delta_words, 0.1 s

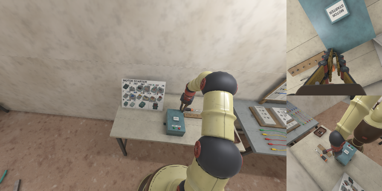R 351 849 589, 0 100 0, -85 0 53, 8. Base. Camera 972, 0 75 66, 100 0 0

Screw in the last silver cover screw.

R right 1 tipaway 0 close 8
